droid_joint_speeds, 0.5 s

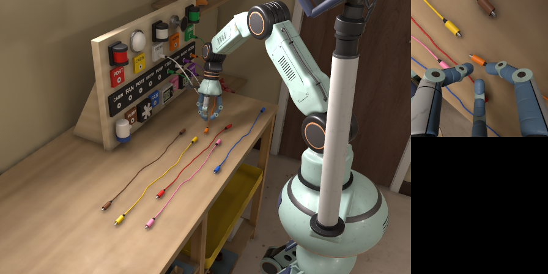R joints 29 38 88 19 62 40, 457 -199 63, -8 31 -95, 16 -94 -31, 22, tips 0 -19 146, 17 9 146, -16 9 146. Torso joints 283. Base. Camera -103 1043 877, 34 -76 -56, -90 -44 4

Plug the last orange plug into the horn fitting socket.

[0.01, 0.06, -0.03, 0.01, 0.01, -0.17, 0.84, 0.000, 0.000, 0.000, 0.000, 0.000, 0.000, 0.000, 0.000, 0.000, 0.000, 0.000, 0.000, 0.000]
